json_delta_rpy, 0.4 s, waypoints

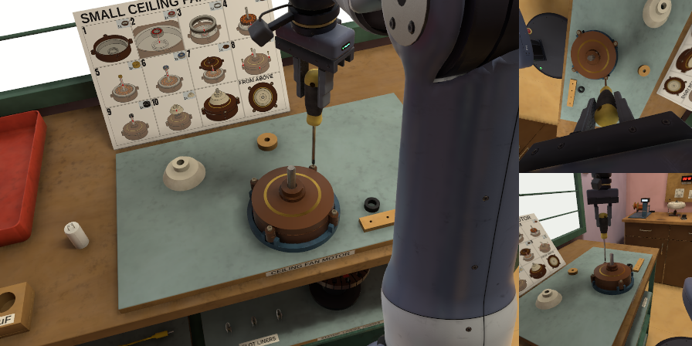R 473 -152 242, 0 0 -100, 97 23 0, 33. Base. Camera 22 190 674, 61 -31 -73, -53 -84 -8

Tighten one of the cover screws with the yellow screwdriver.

{"arm": {"position": {"x": -1.9, "y": -1.4, "z": -0.1}, "rotation": {"roll": 0.1, "pitch": -0.1, "yaw": 54.6}, "grip": 0.22}}
